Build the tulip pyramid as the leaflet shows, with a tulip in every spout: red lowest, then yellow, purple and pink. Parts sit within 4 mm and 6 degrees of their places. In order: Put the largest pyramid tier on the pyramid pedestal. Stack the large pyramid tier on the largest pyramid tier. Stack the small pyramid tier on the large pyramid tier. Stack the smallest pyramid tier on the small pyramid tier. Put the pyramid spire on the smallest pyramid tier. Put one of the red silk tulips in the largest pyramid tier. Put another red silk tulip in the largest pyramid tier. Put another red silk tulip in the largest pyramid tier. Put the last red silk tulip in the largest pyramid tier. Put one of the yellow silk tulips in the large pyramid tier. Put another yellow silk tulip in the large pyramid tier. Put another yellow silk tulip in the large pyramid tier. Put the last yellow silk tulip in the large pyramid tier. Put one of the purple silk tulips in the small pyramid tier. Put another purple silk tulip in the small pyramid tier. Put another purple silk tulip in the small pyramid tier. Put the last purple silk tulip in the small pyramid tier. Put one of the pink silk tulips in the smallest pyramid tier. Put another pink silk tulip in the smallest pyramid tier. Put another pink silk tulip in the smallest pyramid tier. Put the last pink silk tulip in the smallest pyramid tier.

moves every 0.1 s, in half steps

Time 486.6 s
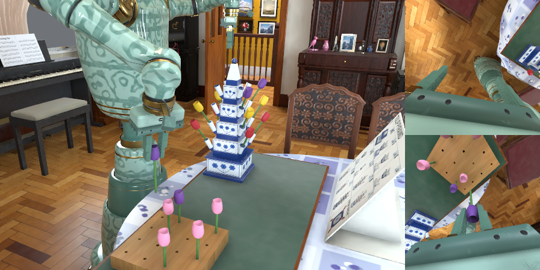C521 R474585434487597520417500444024e421493437 L533543645500600500484500401110e490500702

R554456593496502499500
R554458593495502496500
R553460595493504496500
R552462594493506496500
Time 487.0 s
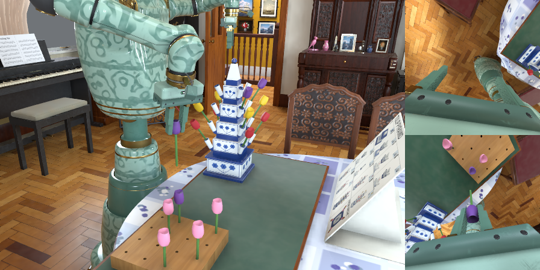C521 R486576454490598515416499446024e423495436 L533543645500600500484500401110e490500702

R547464595491506495500
R545462596491504495500
R538462599490504497500e560582501
R533460599490504497500e577582508
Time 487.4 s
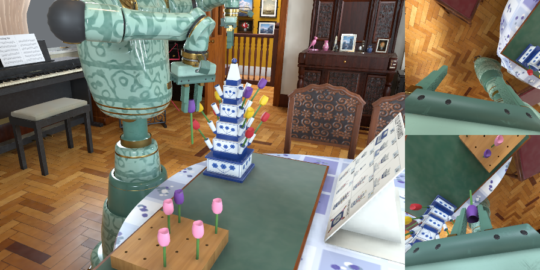C521 R495567474493599508414498449024e432510435 L533543644500600500484500401110e490500702

R529460600488502497500e590568512
R523460600488502497500e608552523
R518458603488502497500
R513458606488502497500
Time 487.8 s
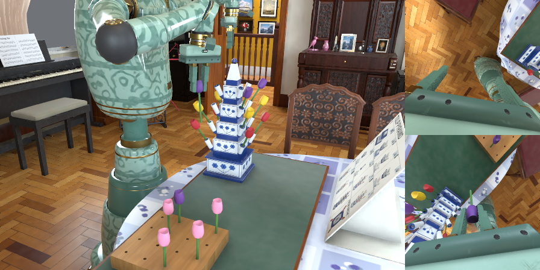C521 R499559496496600499413496450024e454521440 L533543644500600500484500401110e490500702

R506460606488500497500
R504460607488500499500e633448558
R503462605486498498500e631424574
R504466606486498498500e623422592
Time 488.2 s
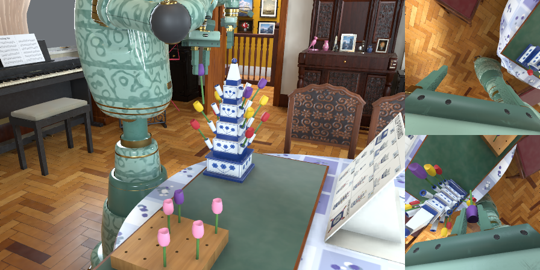C521 R500550518499599488414493450024e482511452 L533543645500600500484500401110e490500702

R510472607486496498500e612434608
R516476609486496498500e597442622
R526482610486496498500e581454630
R533488608488494499500e560452628
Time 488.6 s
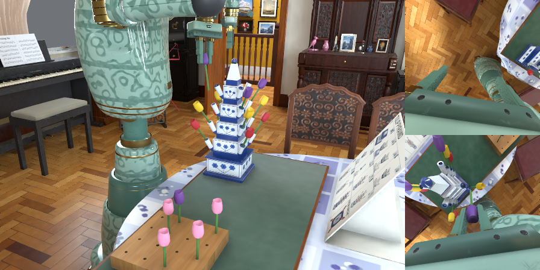C521 R504546541501597475415488448024e504497478 L533543645500600500484500401110e490500702

R539496603490494497500
R541504593493496496500
R542516577496498499500
R538524557
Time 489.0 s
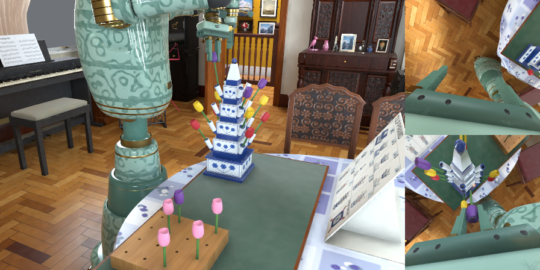C521 R513548559503595469417485447024e511492502 L533543645500600500484500401110e490500702

R530532532502500499500
R522536511502500499500
R511530497
R504520493
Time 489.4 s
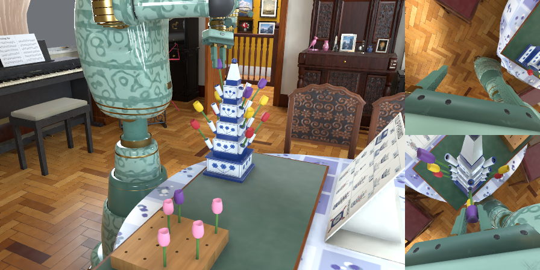C521 R517554561504595469417486446024e512498505 L533543645500600500484500401110e490500702

R502510494
R501506498
hold
hold
hold
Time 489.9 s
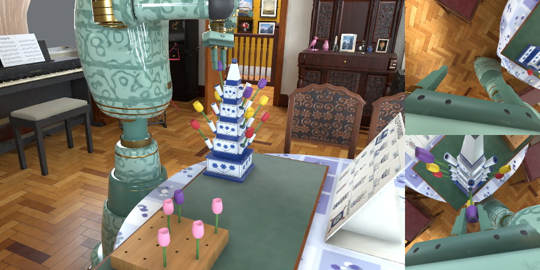C521 R517555560504595470417486446024e512500504 L533543645500600500484500401110e490500702

R498506499
R498514499498500501500
R499518498e501520504
R502518492
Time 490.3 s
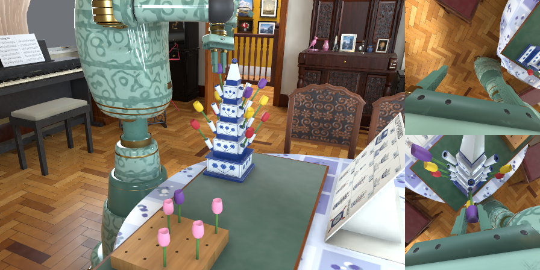C521 R517558560503595468417485447024e512502505 L533543645500600500484500401110e490500702

R504522487
R505526485
R503528484
R504526487
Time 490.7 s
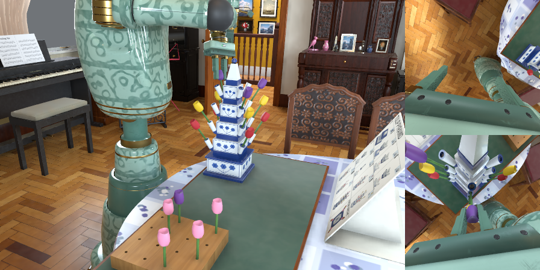C521 R518564557503595468417485446024e511507502 L533543645500600500484500401110e490500702

R503520490
R502512492
R499506496
hold
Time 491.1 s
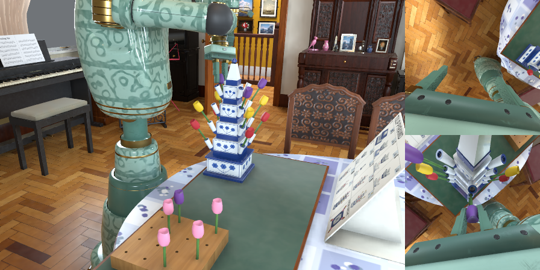C521 R519566555504595469417485446024e511510500 L533543645500600500484500401110e490500702

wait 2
R500502500
R501502498
hold
R501502498500502500515
hold
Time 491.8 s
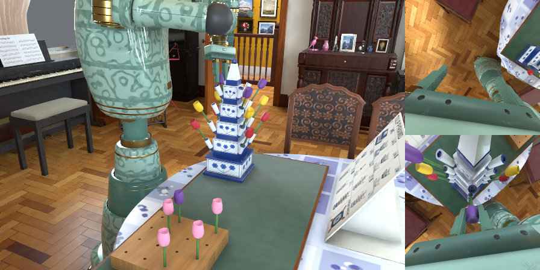C521 R519566555503595468417485447039e511510501 L533543645500600500484500401110e490500702

hold
R498500499
hold
hold
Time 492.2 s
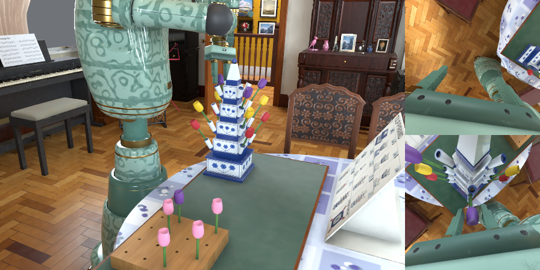C521 R519567555503595468416485447039e511510500 L533543645500600500484500401110e490500702

hold
R498490506
R495480511
R492470519
R489462522
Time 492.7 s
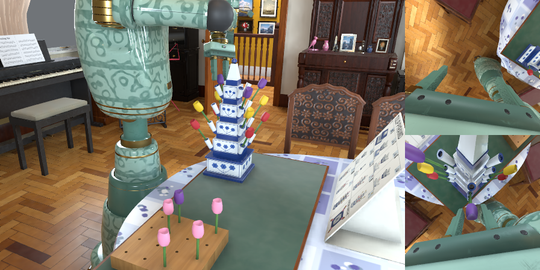C521 R518563557503595468416485447039e511507503 L533543645500600500484500401110e490500702

R490460514e502470513
R488462499
R485462473502500501500
R482464447504500501500
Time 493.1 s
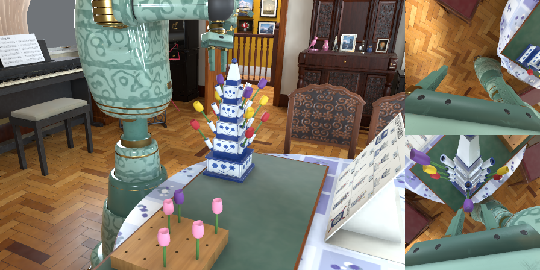C521 R516555557503595469416486447039e511500502 L533543645500600500484500401110e490500702

R480470419506500502500
R479476402505502504500e468494395
R479486394505504504500
R482496391507504504500
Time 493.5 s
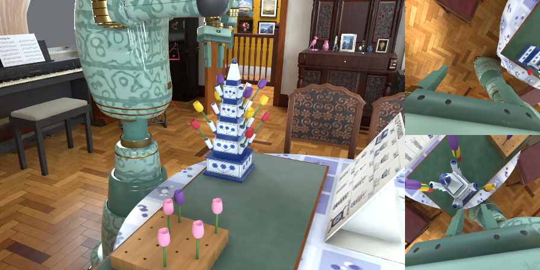C521 R512550538502596473416487447039e505498481 L533543645500600500484500401110e490500702

R483502393510504503500
R485508395510506503500e421532391
R488512407508506502500e423536413
R492512421508506502500
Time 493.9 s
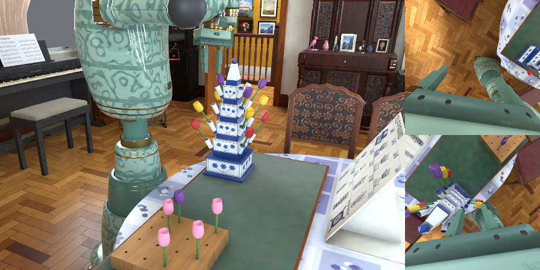C521 R509551517499598481414490449039e489504458 L533543644500600500484500401110e490500702

R495512438
R497510453502502501500
R499506468
R499504481
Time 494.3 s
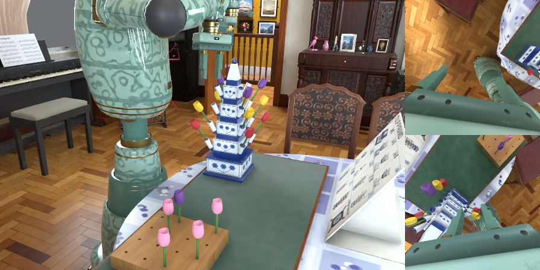C521 R508553506498599484413491451039e479508450 L533543645500600500484500401110e490500702

R499502489
hold
R499500498
hold
hold
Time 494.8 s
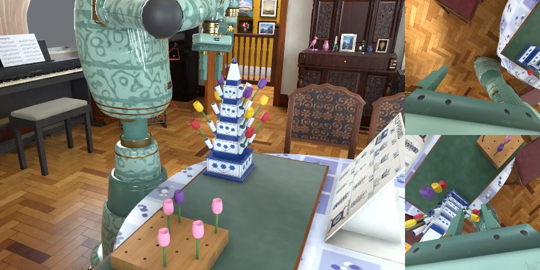C521 R508554505498599484414490451039e478508449 L533543645500600500484500401110e490500702

hold
B497502500
B489507501
B479512502
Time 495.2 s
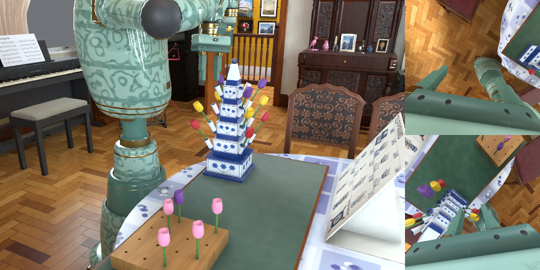C521 R506554507498599484414490451039e476508450 L531543646500600500485500401110e488500703

B473516503
B474516503
B482511502
hold
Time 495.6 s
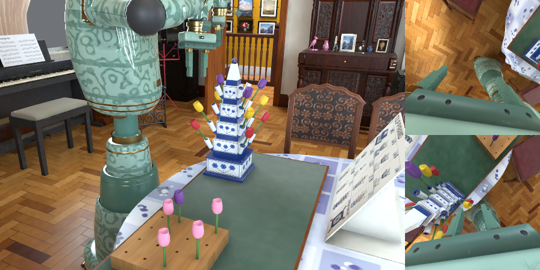C521 R497553516499599483414490450039e468508458 L520543655501600499485500401110e478500711

hold
hold
hold
hold
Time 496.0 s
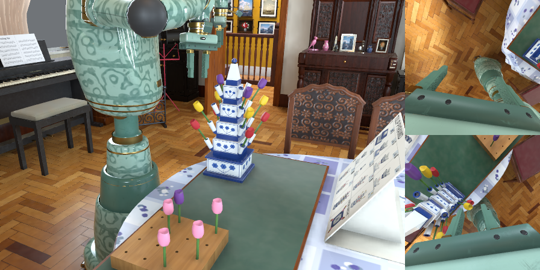C521 R498553515499599483414490450039e468508458 L521543655500600500485500401110e478500711

hold
hold
hold
hold
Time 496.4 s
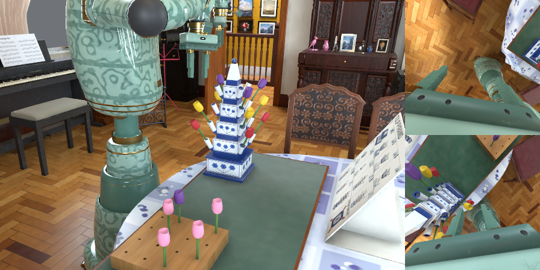C521 R498554515498599484414490450039e468508458 L521543654500600500485500401110e478500711

hold
R498504491
R499510477
R498518456502500501500
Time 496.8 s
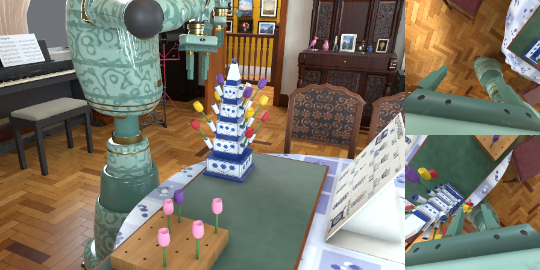C521 R498555511498599484414490450039e466509457 L521543655500600500485500401110e478500711

R495526438504502501500
R492538421510506503500
R492546408514508502500
R489550403516508503500
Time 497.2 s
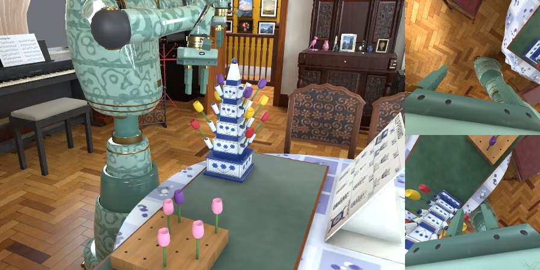C521 R497564494496600492412492453039e449514449 L521543654500600500485500401110e478500712

R484552404518508503500
R483554408518508503500
R481556409520508504500
R480558411520508504500
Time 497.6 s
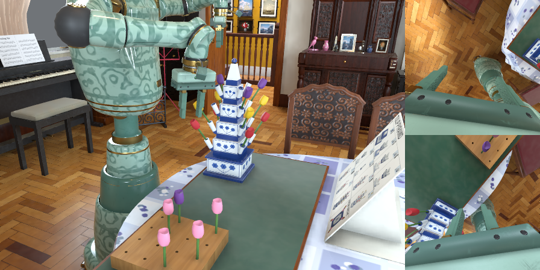C521 R493576474492599507410496457039e431513445 L521543655500600500485500401110e478500712

R480560413520508504500
R482562413520508504500
R484564414520510504500
R483564416520510504500
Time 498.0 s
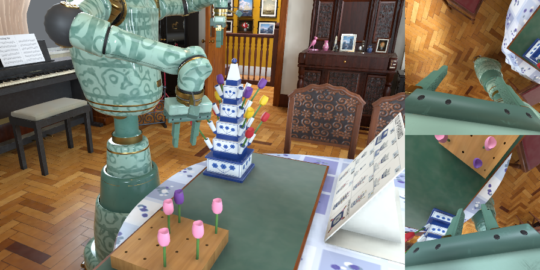C521 R489590455490597522407498463039e426512445 L521543654500600500485500401110e478500712

R486564421518508503500
R487560430514506502500
R492556443510504501500
R493548458
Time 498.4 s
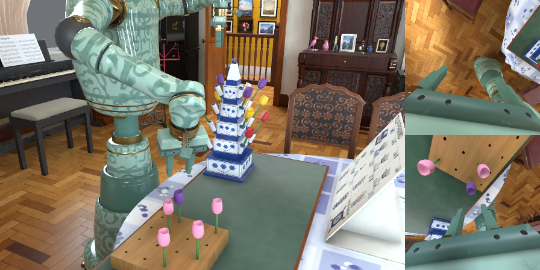C521 R487602441489594532406500467039e430519446 L521543654500600500485500401110e478500711

R497540474502502501500
R499530489
R501520498
R500510500
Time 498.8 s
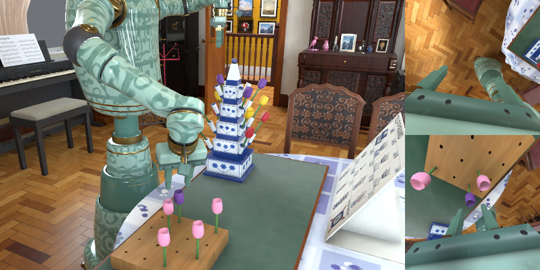C521 R486608438489594533405500467039e434524448 L521543654500600500485500401110e478500711

R500504500
hold
hold
hold
R502508501501498498500
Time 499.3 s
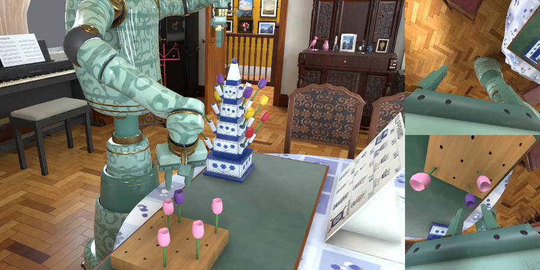C521 R487608438489594532406500467039e434524448 L521543654500600500485500401110e478500711

R504520499
R502534499
R500542500
R499538502
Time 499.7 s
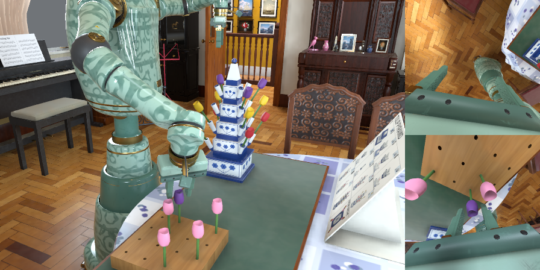C521 R487616438489594533406501466039e437528450 L521543654500600500485500401110e478500711

R500526500
R500514500
hold
hold
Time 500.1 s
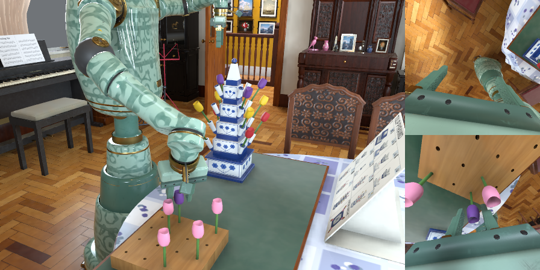C521 R487619438489594533406501466039e438531451 L521543654500600500485500401110e478500711

R498498499500500500481
hold
R500500500
hold
hold
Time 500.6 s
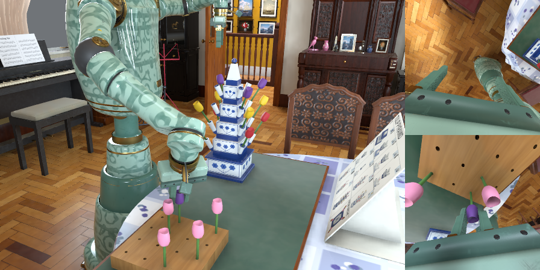C521 R487619438489594533406501467024e438531451 L521543654500600500485500401110e478500711

hold
R500490500
R500476500
R498452499
R499430502501498498500
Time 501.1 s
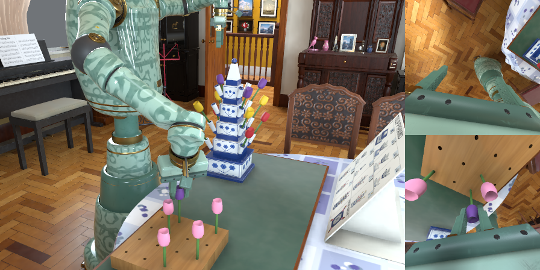C521 R487614438489594532406501467024e436527449 L521543654500600500485500401110e478500711

R500412515499494496500
R502402530498490491500
R503402547500482487500
R504410564499478483500
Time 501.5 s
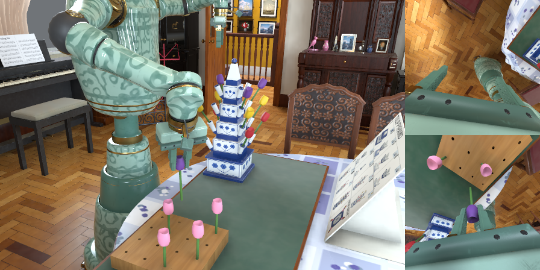C521 R488594444493595530409506459024e426515445 L521543654500600500485500401110e478500711

R507422577499476481500
R510430586499474481500
R513438591499474481500
R516442596500474479500
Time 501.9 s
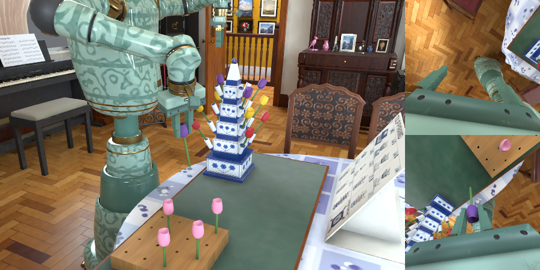C521 R489579461501596527419517444024e419506444 L521543654500600500485500401110e478500711

R517450599499472481500
R518454601499472481500
R518456601499472481500
R516456603501472482500
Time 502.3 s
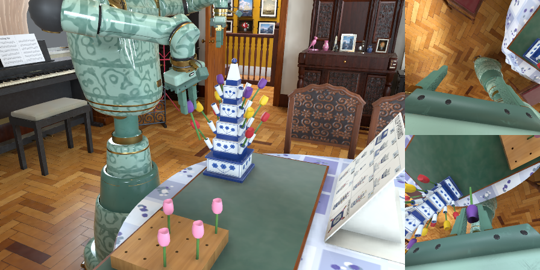C521 R493569482509596527435526429024e420505444 L521543654500600500485500401110e478500711

R511454603501472484500
R508452602501474484500e539520501
R505452597501474484500
R505454591500474485500
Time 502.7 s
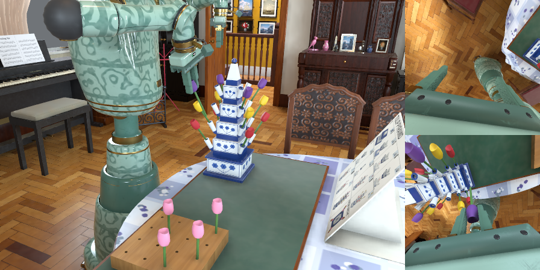C521 R495559503516595529454533417024e428510445 L521543654500600500485500401110e478500711

R504462580501480488500
R503472568502486492500
R506486552501492496500
R508498538501496498500
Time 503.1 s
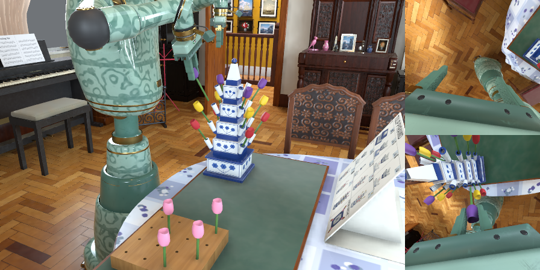C521 R496553518518593531466535413024e439515447 L521543654500600500485500401110e478500711

R508508521501498498500
R507512510
R503510503
R502504501
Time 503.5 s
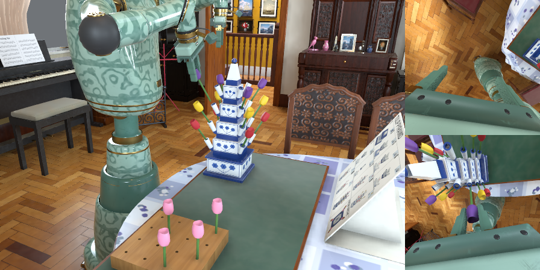C521 R497555521518593531467536413024e443517448 L521543654500600500485500401110e478500711

hold
R500500500
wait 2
R502504501501500498500
R505508504501500496500
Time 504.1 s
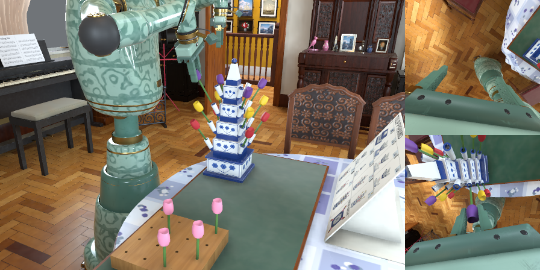C521 R498556521519593531467536413024e443518448 L521543654500600500485500401110e478500711

R509514505
R509518505
R513522506
R513526506
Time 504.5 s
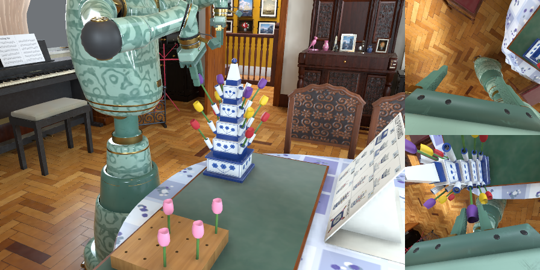C521 R500560522520593532468537413024e444520449 L521543654500600500485500401110e478500711

R513528504
R513526504
R509518505
R508510502
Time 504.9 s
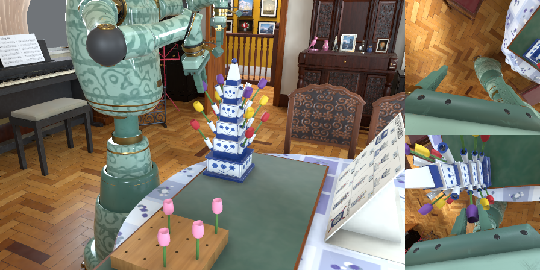C521 R503565523520593532468537413024e446524450 L521543654500600500485500401110e478500711

R504504501
hold
hold
R498500499502500501515
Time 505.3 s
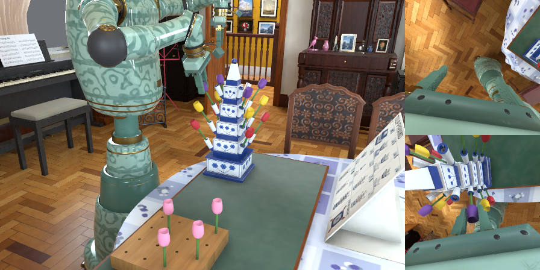C521 R503566523520593532468537413024e446524451 L521543654500600500485500401110e478500711

hold
R500500500500500500500
hold
hold
hold
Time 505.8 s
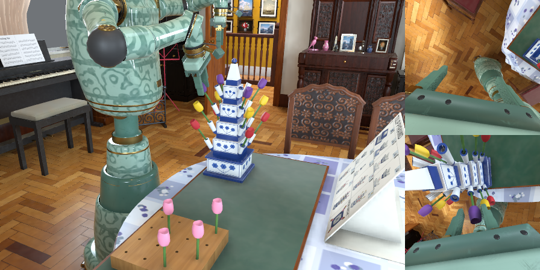C521 R503566523520593532468537413039e446524450 L521543654500600500485500401110e478500711

R492490498
R487480496
R481470494
R476464491
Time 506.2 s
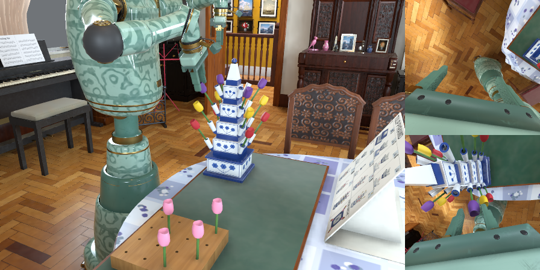C521 R500561522520593532468537413039e444522449 L521543654500600500485500401110e478500711

R477470481
R479480465499500504500
R480492442498498508500
R478500419495496511500
